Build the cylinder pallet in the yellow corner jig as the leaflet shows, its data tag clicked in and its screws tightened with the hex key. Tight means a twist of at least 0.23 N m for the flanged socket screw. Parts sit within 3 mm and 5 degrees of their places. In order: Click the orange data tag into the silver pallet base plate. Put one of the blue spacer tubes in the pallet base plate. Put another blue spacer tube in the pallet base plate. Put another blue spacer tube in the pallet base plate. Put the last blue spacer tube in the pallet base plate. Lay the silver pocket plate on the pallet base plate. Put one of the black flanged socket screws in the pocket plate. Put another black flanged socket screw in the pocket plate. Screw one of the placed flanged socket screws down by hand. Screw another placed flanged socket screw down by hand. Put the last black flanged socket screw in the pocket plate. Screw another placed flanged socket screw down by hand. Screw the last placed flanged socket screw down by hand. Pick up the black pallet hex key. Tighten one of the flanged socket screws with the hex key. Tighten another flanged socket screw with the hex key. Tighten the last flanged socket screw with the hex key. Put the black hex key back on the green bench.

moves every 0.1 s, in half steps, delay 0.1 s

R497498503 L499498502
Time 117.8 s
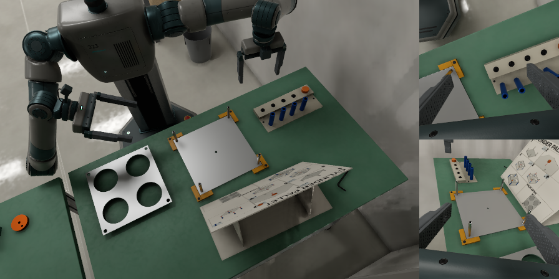C561 R426696379591542501502497400128e323740366 L533709432500600500597500523128e559680503

R499494502 L497494500
R497486500e500488500 L497484500e501486498
R497472500e499474502 L496470502e501470498
R496456502e499460502 L497456503e500456500
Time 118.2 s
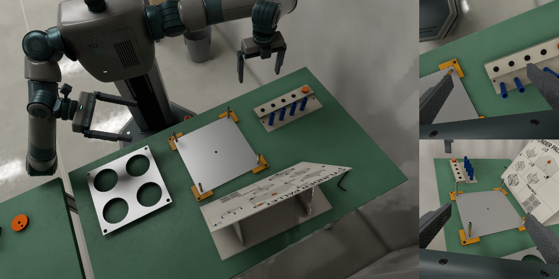C561 R426695379591542501502497400128e324739366 L533709432500600500597500523128e559679503

R497444503e501448498 L497444503e501448498
R497434503e504438493 L497434503e501440496
R499436502e504440495 L497436500e501440496
R497440500e503444497 L497438500e501440496
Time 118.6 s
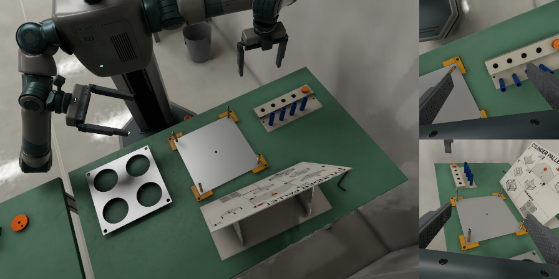C561 R426684379591542501502497400128e324730365 L533698432500600500597500523128e559671503

R497444500e500448500 L497444500e501446498
R496446502e500450500 L497444503e500446500
R497450503e500454503 L497450503e500450500
R497448503e502452501 L497448503e500448500
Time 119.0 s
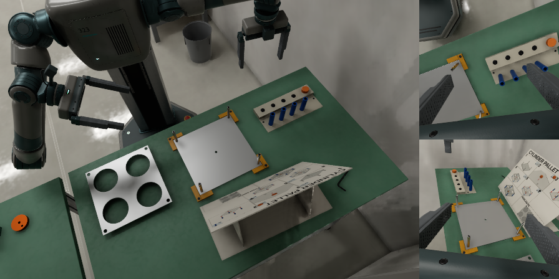C561 R426675379591542501502497400128e324720365 L533688432500600500597500523128e559661503

R497448503e500452503 L496448502e501448498
R497446500e499450502 L496446502e501446498
R496446502e499448502 L496446502e501446498
R496446502e500448500 L499444502e500444500
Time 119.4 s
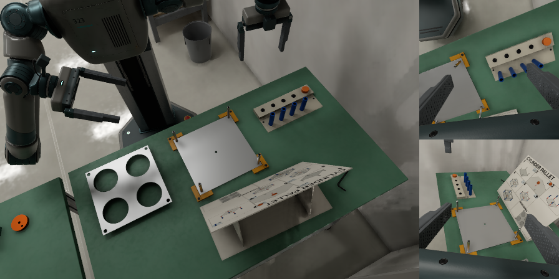C561 R426667379591542501502497400128e324711365 L533680432500600500597500523128e559652503

R497448503e500450500 L499446502e500446500
R499454502e498458506 L499454502e500452500
R499466502e496468512 L496466502e499460502
Re497484510
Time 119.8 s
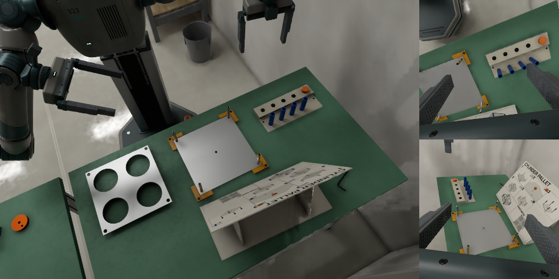C561 R426658379591542501502497400128e324702365 L534671432500600500597500523128e559642503

R496494502
hold
hold
hold
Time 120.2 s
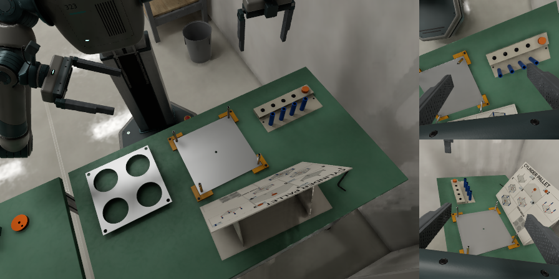C561 R426656379591542501502497400128e323700367 L533670432500600500597500523128e559640503

hold
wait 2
L498500499497500500500
L498502493494498501500
L496504489493496502500
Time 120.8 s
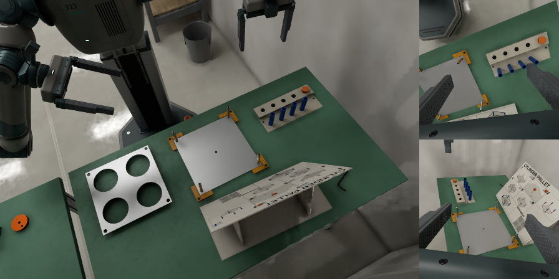C561 R426656379591542501502497400128e323700366 L533670432500600500597500523128e559640503

L497506485490496502500
L497510482487496503500
L496512476485494503500
L496512471483494505500
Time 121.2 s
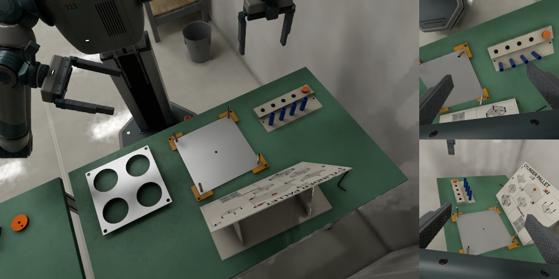C561 R426656379591542501502497400128e323700366 L533672429498600493597504526128e559642504

L496512463481492505500
L497514459478492505500
L500516456475492505500
L500514453471492507500
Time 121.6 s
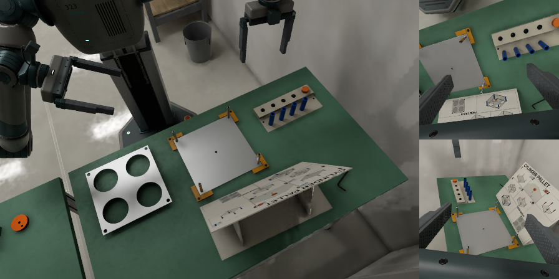C561 R426656379591542501502497400128e323700366 L533674422496598482595510530128e558645506

L501512449468490507500
L502510444467490506500
L502506440464488506500
L503502436461488507500
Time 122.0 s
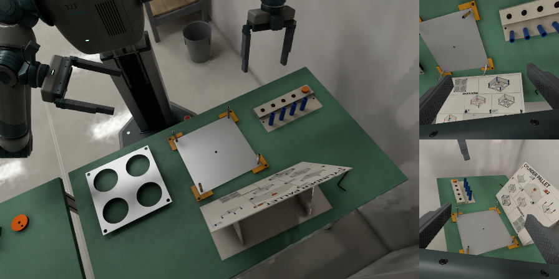C561 R426656379591542501502497400128e323700366 L534677412493593464593520532128e556652510

L505498434458488507500
L508494434457490506500
L509490435455490505500
L509482435452490505500
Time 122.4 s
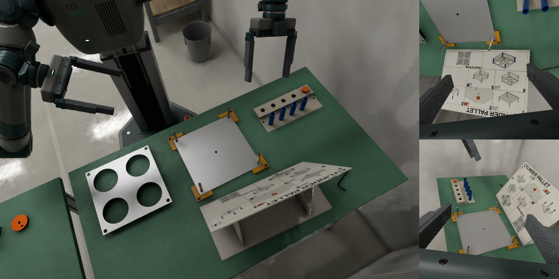C561 R426656379591542501502497400128e323700366 L535677400493581442589531532128e554660513

L509476435449488505500
L509468438448488504500e472566518
L508462442447490505500e469566519
L506456448445492504500e466568516
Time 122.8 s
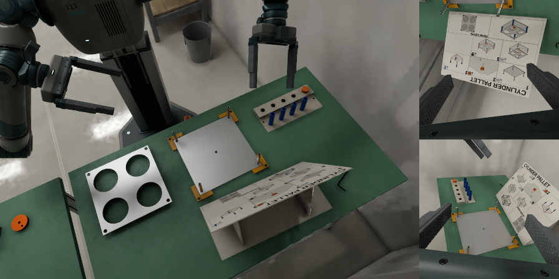C561 R426656379591542501502497400128e323700366 L538673389495560420586543527128e549672517

L505448455442492502500e460572517
L505442463440492500500e458574510
L501434470440492498500e457576506
L499430479439492496500e453576503
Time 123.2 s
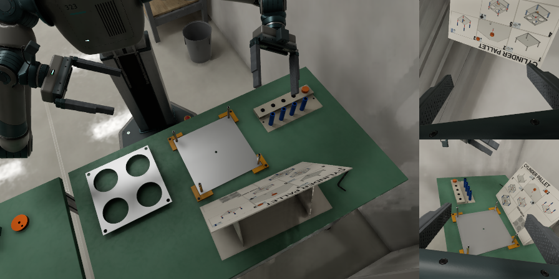C561 R426656379591542501502497400128e323700366 L539665380499529404585551515128e543683519

L497426487438492493500e453572500
L497426497438492491500e452570499
L492428506439490483500e454564493
L488436511444492477500e458558491
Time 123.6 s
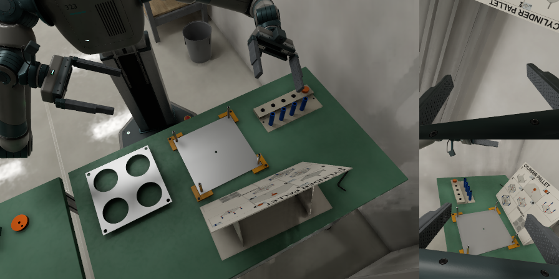C561 R426656379591542501502497400128e323700366 L539652378504493400587550500128e535696520

L480446512453492472500e468548489
L476460511461494468500e475536487
L470472509468496466500e483526489
L463484504475498464500e489518488
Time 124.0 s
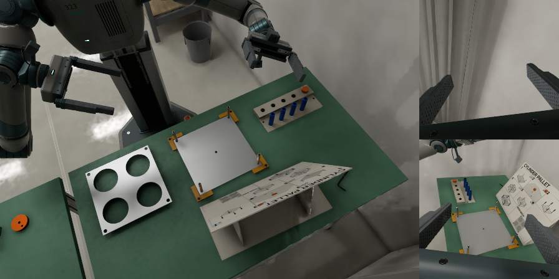C561 R426656379591542501502497400128e323700366 L537644379505467406593536493128e529704519

L457494499482500462500
L451504494487500459500
L448514491491502457500e504502488
L443522487494502454500e507498488
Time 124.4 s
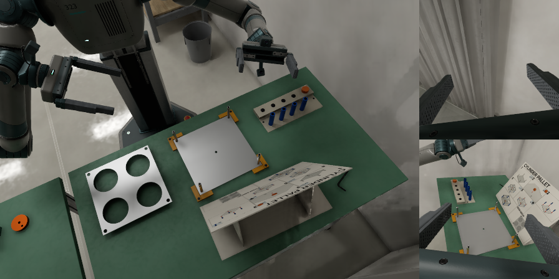C561 R426656379591542501502497400128e323700366 L530643379497455411599512490128e528707517

L441532483500504453500e513494487
L442542479502504453500e517488488
L444552477506506451500e519486490
L447560477509506451500e520482488
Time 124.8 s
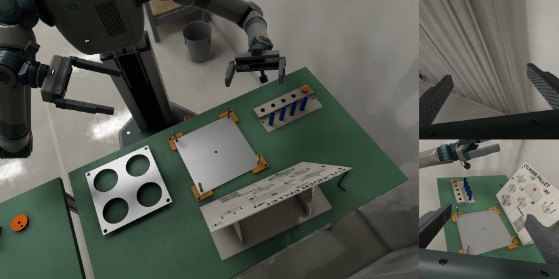C561 R426656379591542501502497400128e323700366 L520650375481457412597481488128e529706515

L451568475512506450500e522480489
L455576476515506450500e524476489
L462582477515504450500e524476489
L468590479518504450500e523476491
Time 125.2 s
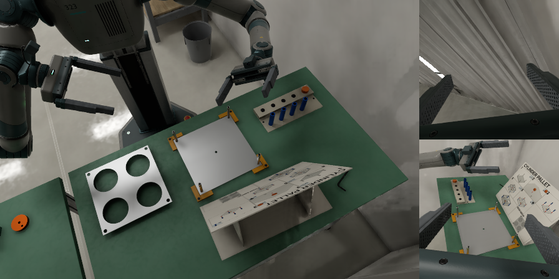C561 R426656379591542501502497400128e323700366 L511662371466471410587453482128e532704513

L473594483518506450500e524476489
L476600485521506450500e524474489
L476602491522508448500e526474487
L475602495521510445500e524474486
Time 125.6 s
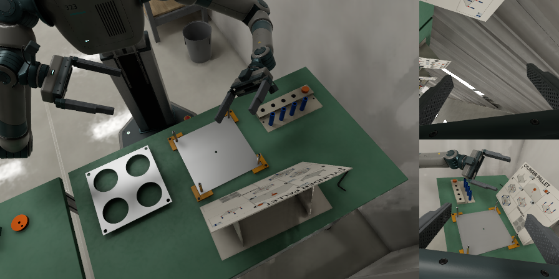C561 R426656379591542501502497400128e323700366 L507679367458493410568432474128e535701512

L475604503523514444500e524474483
L471604510524518439500e525474479
L467606522526524436500e523476475
L466604532527528432500e524478471
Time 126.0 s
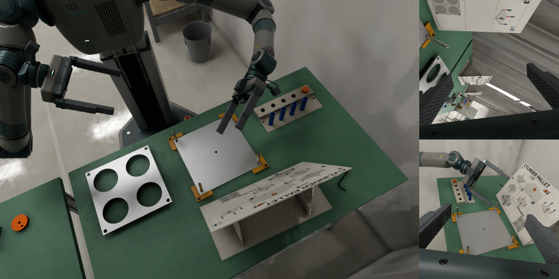C561 R426656379591542501502497400128e323700366 L502698368452521415538417459128e539697510

L473596540529532433500e524480468
L483584546528530435500e521484468
L496570549527530439500e519484467
L505560551526526443500e516486471
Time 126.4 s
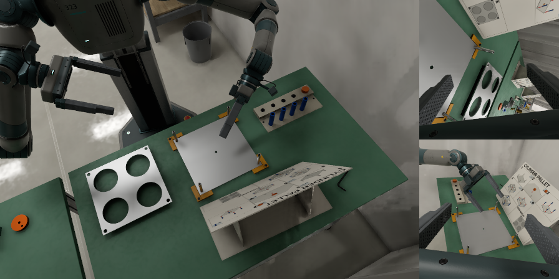C561 R426656379591542501502497400128e323700366 L498715374453553430495419442128e542694505

L515550551523524447500e516486471
L522540549523522449500e514488470
L530532548522520451500e513490472
L539524544520516454500e510488472
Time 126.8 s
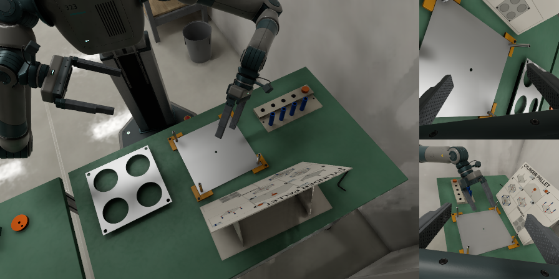C561 R426656379591542501502497400128e323700366 L501724383465576445461435435128e545692501

L543518543518514456500e511490478
L545512542519512458500e511490478
L548506539517508460500e508492478
L548500536518506463500e508492478
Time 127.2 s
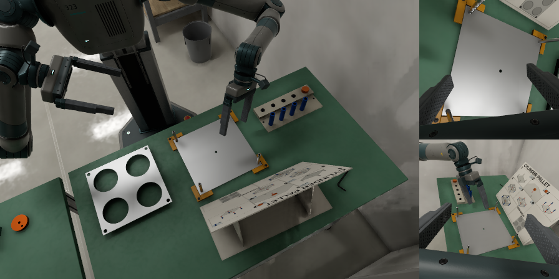C561 R426656379591542501502497400128e323700366 L508728389481588456442453433128e547690497

L547496534515504466500e506492479
L546492532514504467500e507492482
L543490530514504470500e507496485
L540486527512502473500e505494484
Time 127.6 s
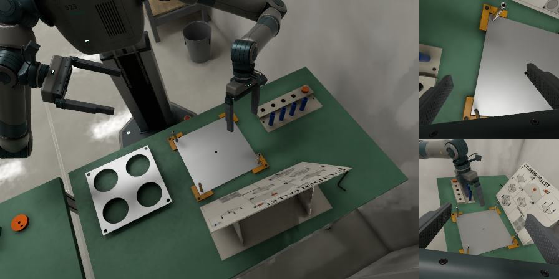C561 R426656379591542501502497400128e323700366 L518728396501594466431476431128e548688495

L537486525512500476500e505496484
L534486522509500479500e504494485
L528486520508500481500e504496488
L524486517505500484500e502496491
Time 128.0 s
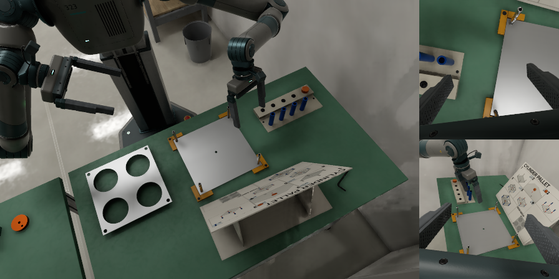C561 R426656379591542501502497400128e323700366 L525725400514595472428490431128e549687493

L519488515506500487500e502498491
L515490513504498488500e502498491
L510492510e501500493
L506494508502500494500
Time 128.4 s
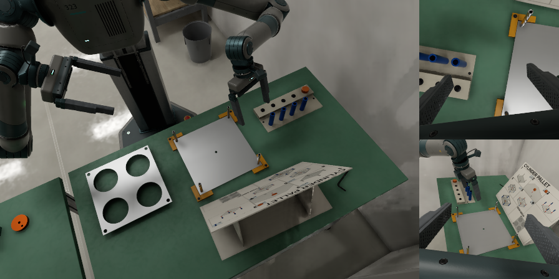C561 R426656379591542501502497400128e323700366 L529724402522594475428498430128e549686492

hold
L500496503
hold
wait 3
L496496502
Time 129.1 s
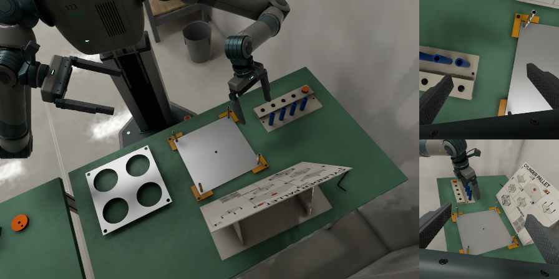C561 R426656379591542501502497400128e323700366 L529723403524594475428500431128e550685492

L495496503
hold
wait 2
B500501501
B500509507
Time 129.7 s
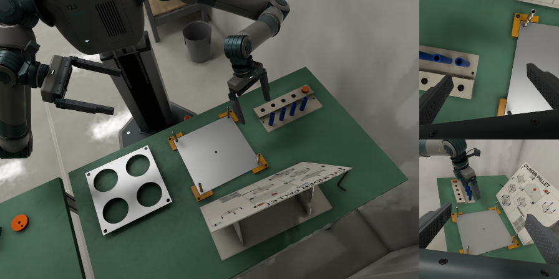C561 R426656379591542501502497400128e323700366 L529723403524594475428500431128e550685491

B499523518
B498538530
B497548538
B497554543
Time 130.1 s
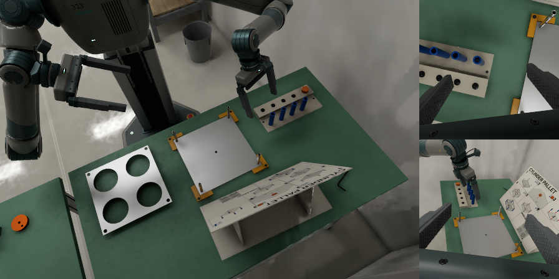C561 R438656383591541506507497400128e338700365 L540722412526594477432501427128e558685502

B497555544
B497550540
B497540532
B498527522
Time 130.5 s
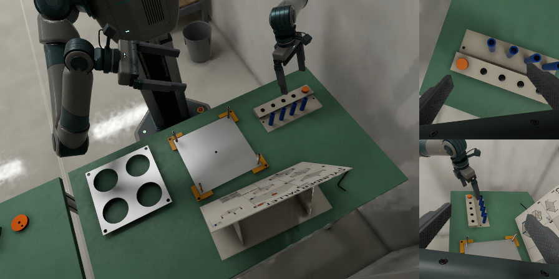C561 R475656398589543517520497402128e375700367 L572724439527594480441500419128e576685530

L490492498 B499512511
hold
hold
hold
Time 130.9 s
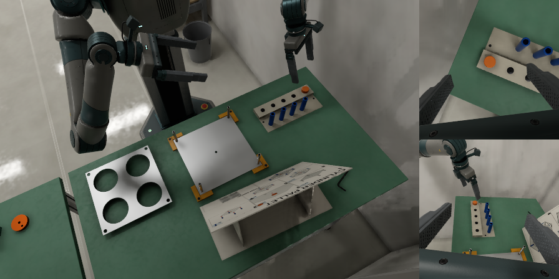C561 R484656403588542521524497403128e385700368 L579723449528594481445500417128e581686539

hold
hold
hold
hold
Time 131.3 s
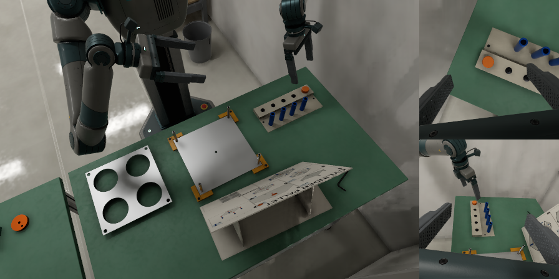C561 R484656403588542521524497403128e387700368 L579723449528594481445500417128e580685539

hold
hold
hold
hold
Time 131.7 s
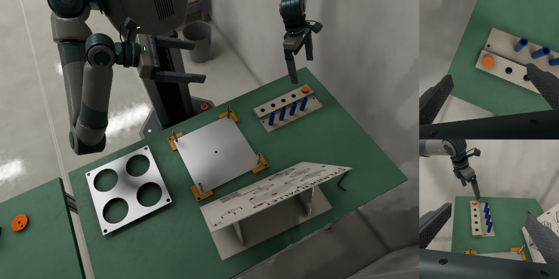C561 R484656403588542520524497403128e386700368 L579723448529594481445500417128e581685539

L504514499500500500460e504490502
L509534495500500500460e506482508
L517562489500500500460e499496511
L523582487500500500460
